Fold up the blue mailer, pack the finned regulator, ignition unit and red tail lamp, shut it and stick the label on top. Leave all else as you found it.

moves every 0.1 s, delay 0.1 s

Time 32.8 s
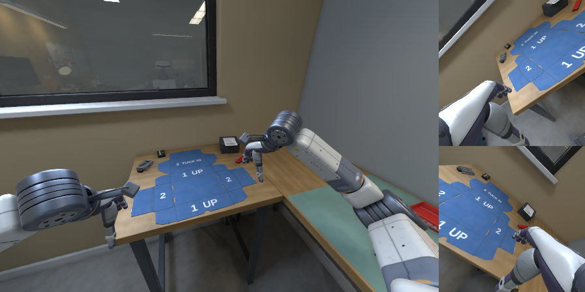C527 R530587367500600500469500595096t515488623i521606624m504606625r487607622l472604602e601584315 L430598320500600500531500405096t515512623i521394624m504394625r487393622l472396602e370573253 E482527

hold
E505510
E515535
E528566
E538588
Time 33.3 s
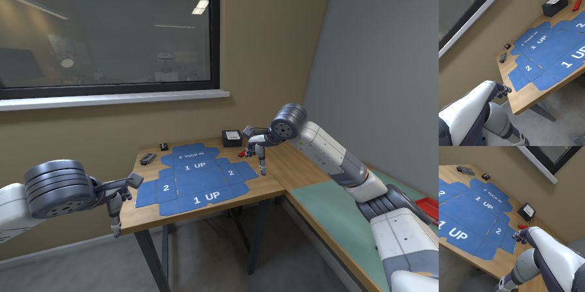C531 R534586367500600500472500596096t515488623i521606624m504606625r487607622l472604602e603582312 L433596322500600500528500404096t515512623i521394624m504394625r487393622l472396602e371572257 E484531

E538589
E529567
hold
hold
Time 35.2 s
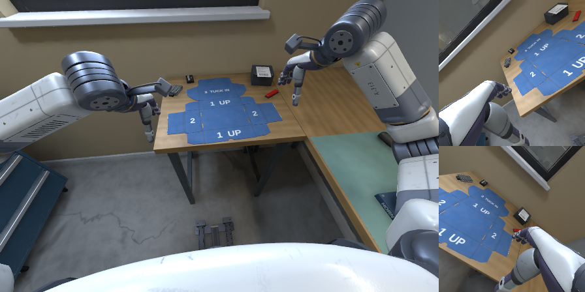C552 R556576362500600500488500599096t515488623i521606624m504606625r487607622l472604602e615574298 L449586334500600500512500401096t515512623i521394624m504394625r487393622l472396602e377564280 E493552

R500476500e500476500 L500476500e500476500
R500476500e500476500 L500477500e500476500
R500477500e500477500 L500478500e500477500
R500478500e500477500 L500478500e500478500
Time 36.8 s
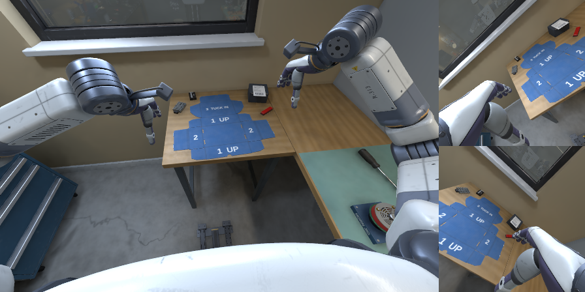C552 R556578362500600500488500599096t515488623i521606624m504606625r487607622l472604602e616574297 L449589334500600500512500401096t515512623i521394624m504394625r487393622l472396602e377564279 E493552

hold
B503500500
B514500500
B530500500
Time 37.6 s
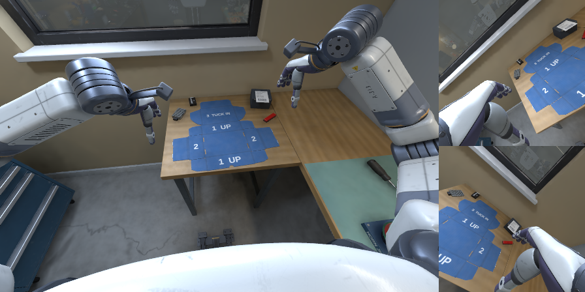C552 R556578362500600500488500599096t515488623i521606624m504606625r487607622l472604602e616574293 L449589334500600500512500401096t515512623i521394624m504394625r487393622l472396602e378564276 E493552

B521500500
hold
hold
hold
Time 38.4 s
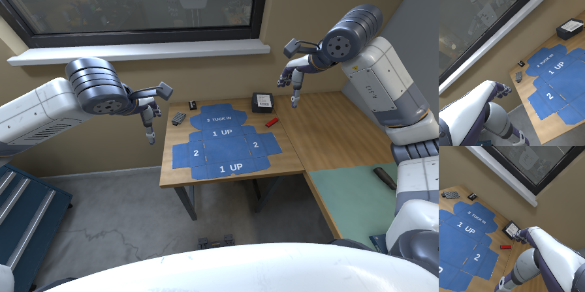C552 R556578362500600500488500599096t515488623i521606624m504606625r487607622l472604602e616574297 L449589334500600500512500401096t515512623i521394624m504394625r487393622l472396602e377564279 E493552

hold
hold
R498501500500500501500
R495504501499499503500
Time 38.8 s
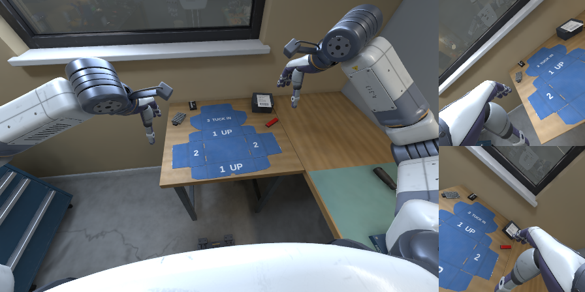C552 R556578362500600500488500599096t515488623i521606624m504606625r487607622l472604602e616574297 L449588334500600500512500401096t515512623i521394624m504394625r487393622l472396602e377564280 E493552

R490508500497498506500
R485510499495498509500e500502499
R480513497494498512500e501502498
R476515496493498515500e501504497
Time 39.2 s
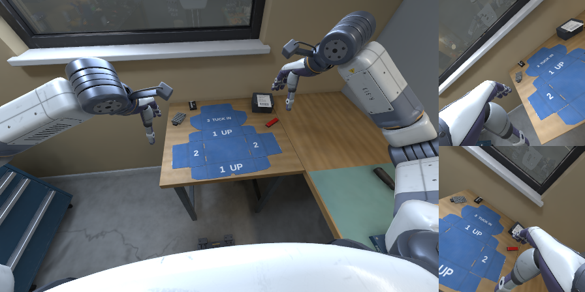C552 R551581362491599495485503599096t515488623i521606624m504606625r487607622l472604602e615576297 L449589334500600500512500401096t515512623i521394624m504394625r487393622l472396602e377564280 E493552

R471518495490498519500e500508497
R467517494488499522500e500508497
R463516493486500525500e500509496
R462513491484502528500e500510495
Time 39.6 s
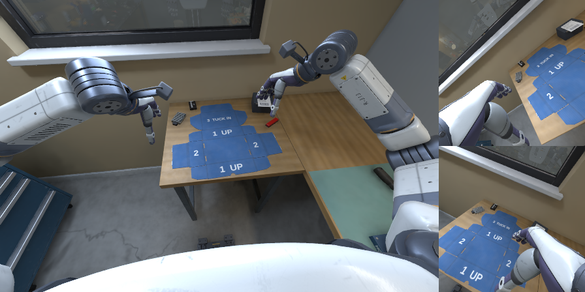C552 R538587359465592481481513597096t515488623i521606624m504606625r487607622l472604602e615578296 L449588334500600500512500401096t515512623i521394624m504394625r487393622l472396602e377563280 E493552

R460509491481504533500e500512494
R461504493477507536500e499514494
R463499499475510538500e498515494
R466493505472514540500e497516494
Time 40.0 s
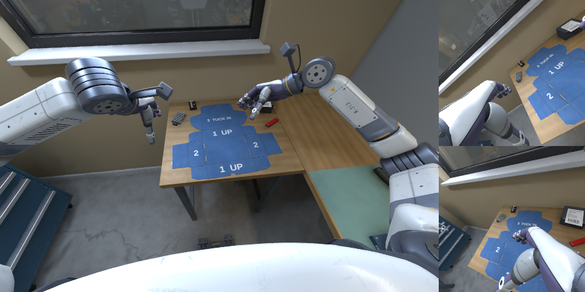C552 R520589355428559463477531592096t515488623i521606624m504606625r487607622l472604602e615582294 L449588334500600500512500401096t515512623i521394624m504394625r487393622l472396602e377564280 E493552

R470489513470517542500e495518494
R476484521468519543500e492520496
R484481530467521544500e489522497
R492480539467523544500e486524498
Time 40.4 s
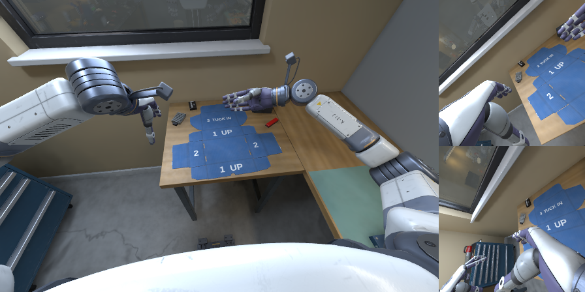C552 R508581361404494472473554580096t515488623i521606624m504606625r487607622l472604602e613589292 L449588334500600500512500401096t515512623i521394624m504394625r487393622l472396602e377563280 E493552

R501481547467524544500e481526499
R510483551468525545500e477527500
R520487555468526546500
R529492555470526545500
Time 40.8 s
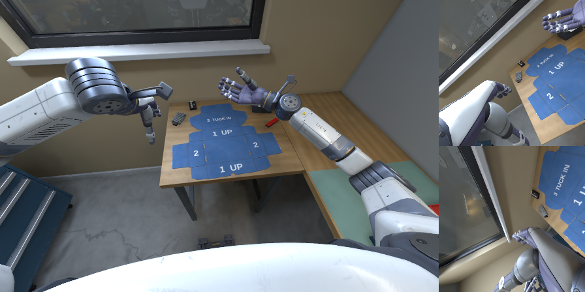C552 R510572382425436518459566563096t515488623i521606624m504606625r487607622l472604602e606600292 L449588334500600500512500401096t515512623i521394624m504394625r487393622l472396602e377564280 E493552

R537499554470527546500
R543508550471527546500
R547519543471527545500e470516505
R549530537471527545500e470513506
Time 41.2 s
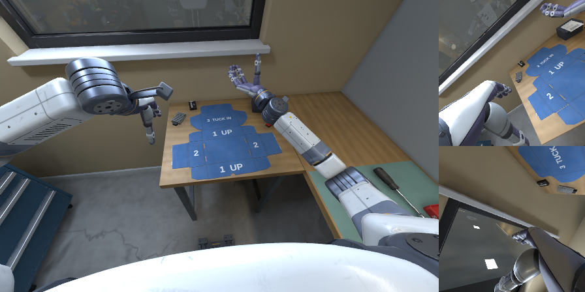C552 R528573405488426566440558555096t515488623i521606624m504606625r487607622l472604602e594609293 L449588334500600500512500401096t515512623i521394624m504394625r487393622l472396602e377564280 E493552

R546540527472527543500e471511506
R540548518473527542500e470510506
R534556509472527541500e470508506
R526560501472526541500e471505506
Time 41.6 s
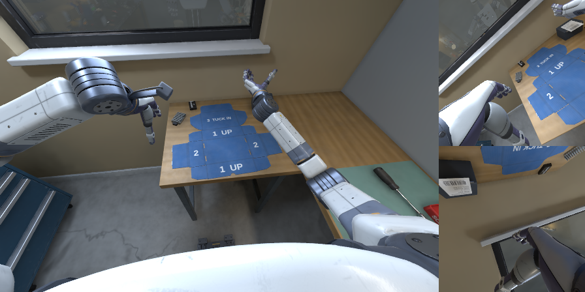C552 R548592416550468581431541559096t515488623i521606624m504606625r487607622l472604602e582614295 L449588334500600500512500401096t515512623i521394624m504394625r487393622l472396602e377564280 E493552

R517561493472525540500e474502507
R509562487472525541500e476499509
R501558483472524540500e480495511
R495550483473523539500e484491513
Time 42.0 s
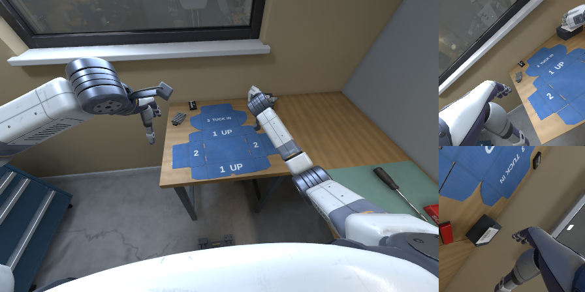C552 R555619412575533558434528569096t515488623i521606624m504606625r487607622l472604602e572615297 L449588334500600500512500401096t515512623i521394624m504394625r487393622l472396602e377564280 E493552

R492534486477520535500e490488514
R491522489481517531500e495487514
R491512493485514526500e499486513
R492506495488512523500e500487512
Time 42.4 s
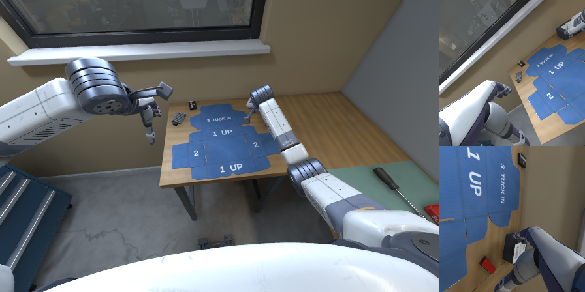C552 R551634404559578522442521578096t515488623i521606624m504606625r487607622l472604602e567611302 L449588334500600500512500401096t515512623i521394624m504394625r487393622l472396602e377564280 E493552

R493501497490510519500e501488510
R494499498492509517500e502490508
R495497499494507513500e502491507
R496497499495506511500e502493505
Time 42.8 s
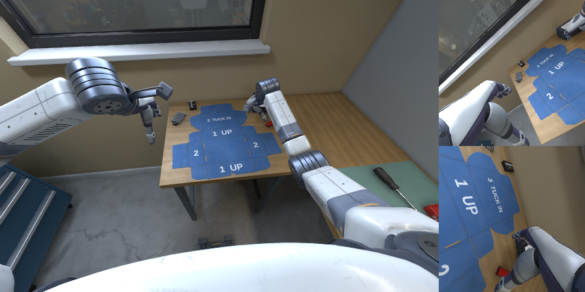C552 R547636403538592504448518584096t515488623i521606624m504606625r487607622l472604602e567606307 L449588334500600500512500401096t515512623i521394624m504394625r487393622l472396602e377564280 E493552

R497497500496504507500e501494504
R498499500498502504500
R499500500499501502500
hold
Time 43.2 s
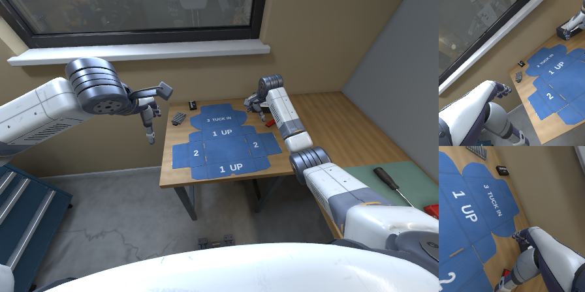C552 R546635402530595498451517585096t515488623i521606624m504606625r487607622l472604602e568604308 L449588334500600500512500401096t515512623i521394624m504394625r487393622l472396602e377564280 E493552

hold
R500512499 L504516516499503502500
R500524499 L509532533497506504500
R500533500 L512542543496507506500
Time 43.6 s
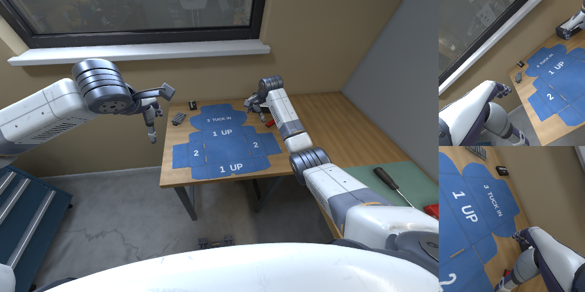C552 R546637402529596498451517585096t515488623i521606624m504606625r487607622l472604602e568604309 L450592338498600499510499400096t515512623i521394624m504394625r487393622l472396602e378564281 E493552

R500530502 L512541543496507506500
R500519500 L511541542497507506500
R500507499 L510541541497507506500
L510540540497507506500e527508520
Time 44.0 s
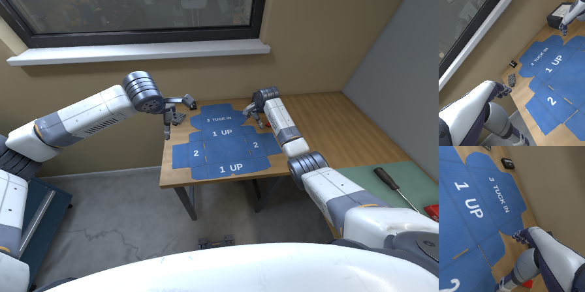C552 R546647402529596497451518585096t515488623i521606624m504606625r487607622l472604602e567607306 L454608354490599494500494400096t515512623i521394624m504394625r487393622l472396602e387571288 E493552

L511542541497507506500
L512541543497507505500
L512542543497507505500
L512541543497508505500
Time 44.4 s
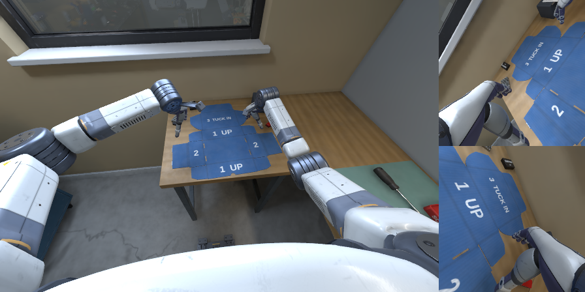C552 R546647402529596498451517585096t515488623i521606624m504606625r487607622l472604602e567607306 L458624371482598490492488401096t515512623i521394624m504394625r487393622l472396602e399574296 E493552

L511542540497507506500
L509546531498506505500
L506548521499504503500
L502533510
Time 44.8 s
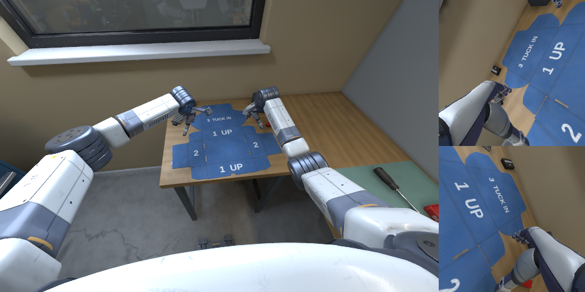C552 R546647402529596498451517585096t515488623i521606624m504606625r487607622l472604602e567607306 L461641385474596487484482403096t515512623i521394624m504394625r487393622l472396602e416579303 E493552

L500514503
hold
hold
hold
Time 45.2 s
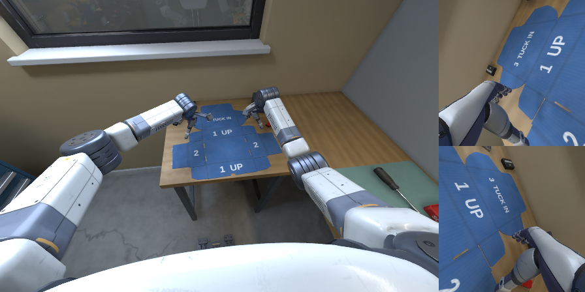C552 R546647402529596498451517585096t515488623i521606624m504606625r487607622l472604602e567607306 L462647387473596488483483403096t515512623i521394624m504394625r487393622l472396602e421583304 E493552

R500515499 L501515500
R500528499 L500528500e508509499
R500530498 L500530499
R500519499 L500518499
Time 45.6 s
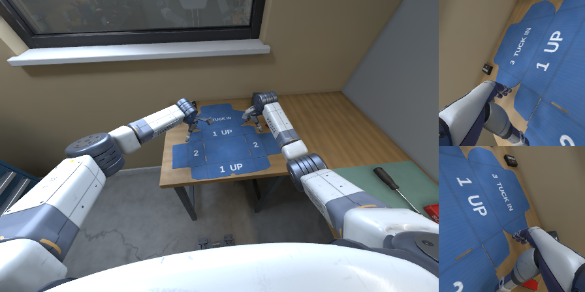C552 R546654402529596497451517585096t515488623i521606624m504606625r487607622l472604602e566608305 L462654387473596487483483403096t515512623i521394624m504394625r487393622l472396602e422585303 E493552

R497510494 L500509492500503500500
R493504489500499500500 L498503485500506500500
R495500481500494500500 L494501480500510500500
R498500475499488499500 L490501478500514500500
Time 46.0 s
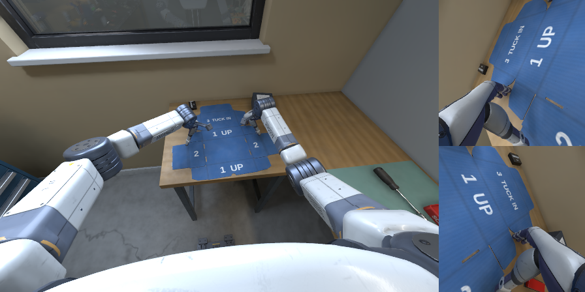C552 R544657399529596498450517585096t515488623i521606624m504606625r487607622l472604602e566611303 L461657383473596489478483404096t515512623i521393624m504394625r487393622l472396602e420587302 E493552

R502500471499485500500 L489501477500517500500
R502500471499485500500 L490501475499518500500
R502500471500485500500 L490501475499517500500
R501501472500485500500 L490501476499517500500i501501501
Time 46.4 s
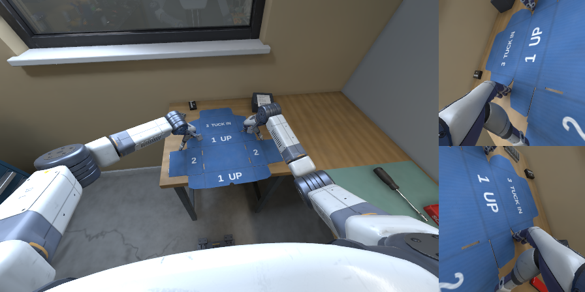C552 R544657388530595504434518573096t515488623i521606624m504606625r487607622l472604602e573617295 L457657374471596496457483412096t515512623i521393624m504393625r487393622l472396602e407588296 E493552

R501501472500485500500 L489501477499517500500e473493486
R502500472499485500500 L489501477499518500500i501502501
R503500474499485500500 L490501478499517500500
R505499478499485500500i501499501 L493499481499516500500
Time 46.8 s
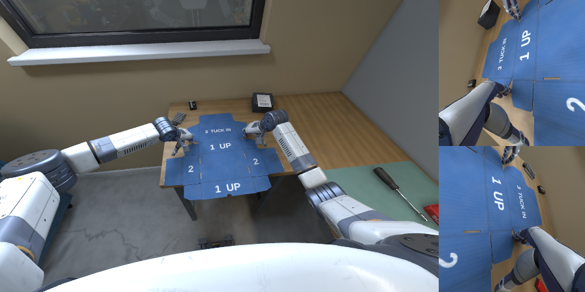C552 R545657377528595510420517558096t515488623i521606624m504606625r487607622l472604602e581620287 L453657365471596503436483425096t515512623i521395624m504393625r487393622l472396602e396586290 E493552

R509490489499490500500 L496490489499511500500i501501500
R512481498 L498481498
R509483504 L500483503i500499500
R504493502i500502499
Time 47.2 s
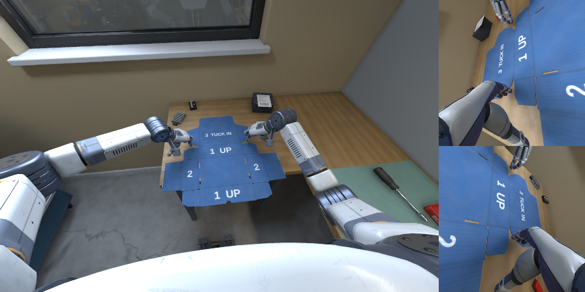C552 R549652373527595513414518548096t515488623i521603625m504606625r487607622l472604602e587620284 L452653361472596506427483433096t515512623i522396624m504394625r487393622l472396602e391583287 E493552

Li499499500
hold
hold
Le501505498
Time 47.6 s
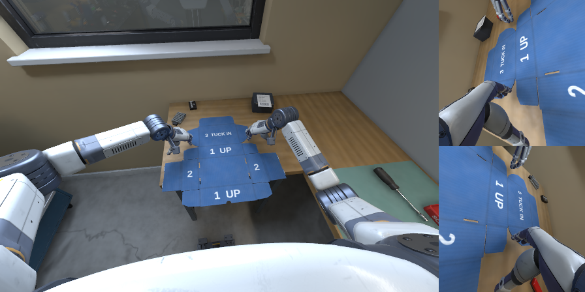C552 R549652373527595513414518548096t515488623i521601626m504606625r487607622l472604602e588619285 L452652361472596506428483433096t515512623i521394624m504394625r487393622l472396602e390582287 E493552

Le502517493
L500500500e505528489
Le507533487
Le510533487
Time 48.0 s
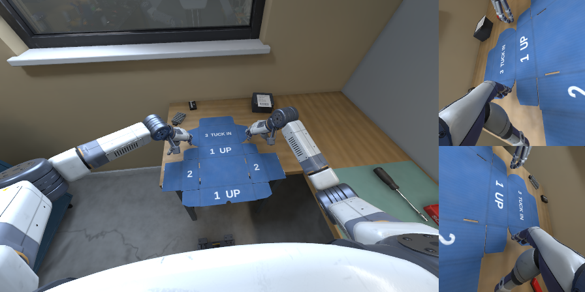C552 R549652373527596512414518548096t515488623i521601626m504606625r487607622l472604602e588619285 L452652361472596506428483433096t515512623i521394624m504394625r487393622l472396602e391588285 E493552

Le513532487
Le515531487
Le518532487
Le521531487
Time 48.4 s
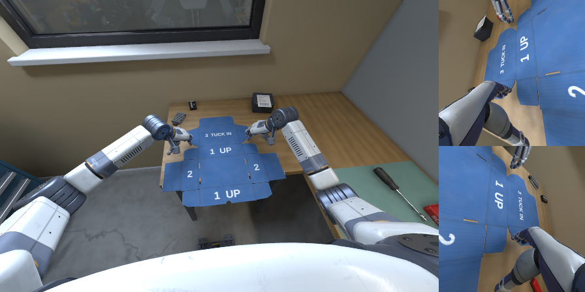C552 R549652373527595513414518548096t515488623i521601626m504606625r487607622l472604602e588619285 L452652361472596506428483433096t515512623i521394624m504394625r487393622l472396602e396601280 E493552

L500500500501500501500e524530488
Le526528488
Le529527489
Le532525490
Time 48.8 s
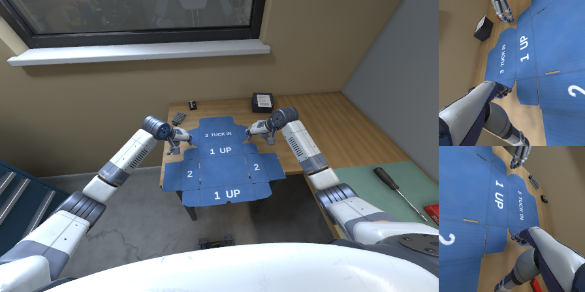C552 R549652373527595512414518548096t515488623i521601626m504606625r487607622l472604602e588619285 L452652361471596507428483433096t515512623i521394624m504394625r487393622l472396602e405613275 E493552

Le535523491
Le537521492
Le530515494
hold
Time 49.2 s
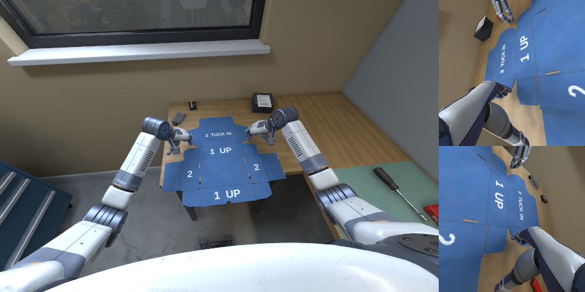C552 R549652373527595512414518548096t515488623i521601626m504606625r487607622l472604602e588619285 L452652361471596507428483433096t515512623i521394624m504394625r487393622l472396602e419622271 E493552

hold
hold
Lt501499500i500499500
Lt523485503i501493497m500495500r500499500
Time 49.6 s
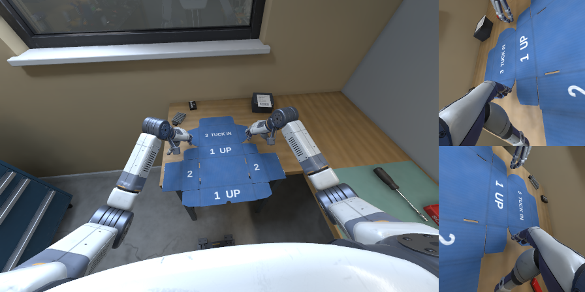C552 R549652373527595512414518548096t515488623i521601626m504606625r487607622l472604602e588619285 L452652361471595507428483433096t515512623i521394624m504394625r487393622l472396602e423624270 E493552

Lt552456494i503477487m500483497r499490497l499498498
Lt556427475i505468479m500468488r497479491l496495496
Lt527414457i504472479m500467484r496475486l491487490
Lt489427458i503485486m501474482r496476482l489482484
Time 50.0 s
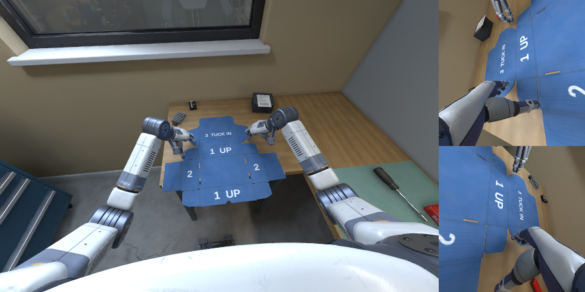C552 R549652373527595512414518548096t515488623i521601626m504606625r487607622l472604602e588619285 L452652361471595507428483433072t576454609i525368609m504367618r485377615l470394601e422624270 E493552

Lt477458474i501495494r498485487l492485485
Lt483484492i501497496m500493493r499491491l497495493
Lt492496499i500497496l499497496
R497500494499502500500 L496502499500501498500l500500499
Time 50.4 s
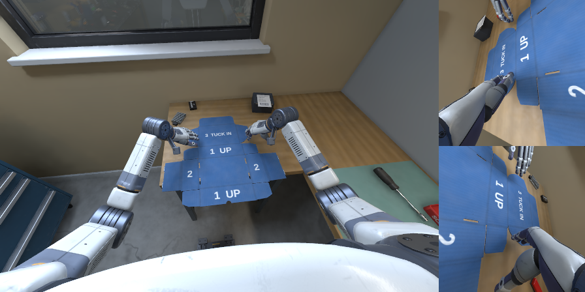C552 R549652373527595512414518548096t515488623i521601626m504606625r487607622l472604602e588619285 L452652361471595507428483433030t558398575i527358599m504347602r482357599l460378586e422624270 E493552

R490498475495507501500 L486506498500503492500t498499499i500499499r500499499
R482496457490511501500 L475510497501505486500
R478495447488514501500 L470512496502506483500
R477495446487515500500 L468512496502506483500
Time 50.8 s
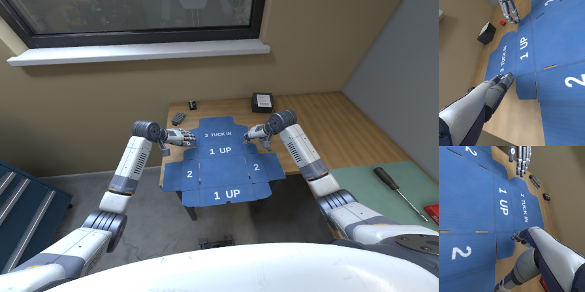C552 R544651361527596501419521555096t515488623i521601626m504606625r487607622l472604602e587621281 L446655361484598509423493437030t555397575i526357597m504346602r482355597l460378585e419625267 E493552

R478496446487515500500 L469512496502506483500
R478496447487515500500 L470512497502506483500
R478496447487515501500e484515481 L471513497502506483500
R478496446487515501500 L473515498502507483500
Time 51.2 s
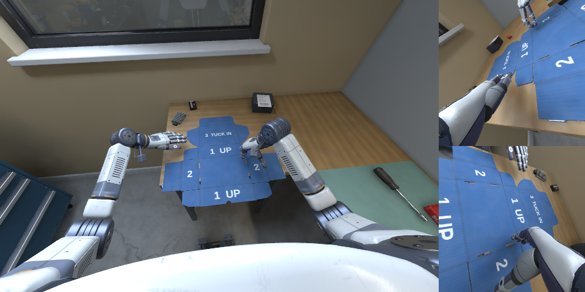C552 R535649339524595480432531566096t515488623i521601626m504606625r487607622l472604602e585626274 L435660359508599512419514444030t555396574i527357597m504346602r482355597l460378585e412624262 E493552

R479496447487514501500e492509483 L483519501504509485500
R479496448487514500500e506501490 L494524505505511488500
R480497447487515500500e514496494 L501527508506513489500
R482500449488514501500e518495495 L503524508505512490500
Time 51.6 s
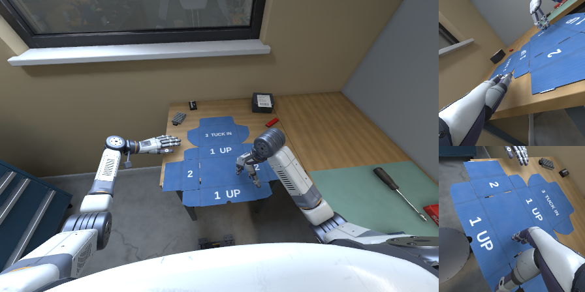C552 R527647317518590460446543572096t515488623i521601626m504606625r487607622l472604602e582630267 L430668360529594515417533456030t555396574i527357597m504346602r482355597l460378585e411622266 E493552

R488507453491510501500e524494491 L501514504503507494500
R494514463495505500500e525493489
R499518479497502500500e517495489 L499501499
R500520493e508498491
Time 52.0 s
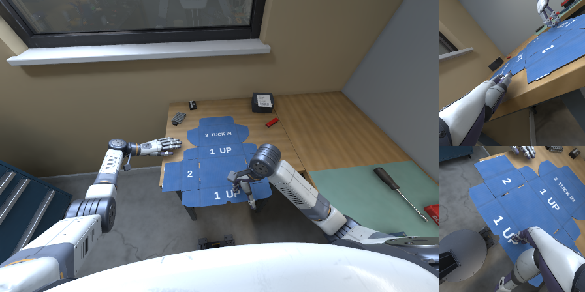C552 R522650299512586450454550574096t515488623i521601626m504606625r487607622l472604602e591628263 L430672362538591516416541465030t555396574i526357597m504346602r482355597l460378585e413617275 E493552

R500521502
R500521502 L500501501500500500500
R500513501
L505500500
